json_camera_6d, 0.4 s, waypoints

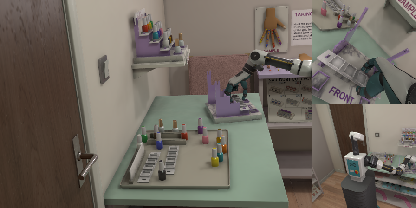R 405 -29 1980, 5 95 32, -100 7 -4, 50, tips 15 14 124, 24 79 125, 7 79 126, -10 41 63, -21 39 58. Base. Camera 691, -8 -95 -31
{"arm": {"position": [0.405, -0.029, 1.980], "rotation": [0.066, 0.318, -0.946, -0.996, 0.072, -0.045], "gripper": 0.050, "thumb": [0.015, 0.014, 0.124], "index": [0.024, 0.079, 0.125], "middle": [0.007, 0.079, 0.126], "ring": [-0.010, 0.041, 0.063], "little": [-0.021, 0.039, 0.058]}, "base": [0.000, 0.000, 0.000]}

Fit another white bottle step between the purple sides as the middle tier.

{"arm": {"position": [0.401, -0.049, 1.964], "rotation": [0.066, 0.319, -0.946, -0.996, 0.070, -0.046], "gripper": 0.050, "thumb": [0.015, 0.014, 0.124], "index": [0.024, 0.079, 0.125], "middle": [0.007, 0.080, 0.125], "ring": [-0.010, 0.040, 0.066], "little": [-0.021, 0.039, 0.059]}, "base": [0.000, 0.000, 0.000]}
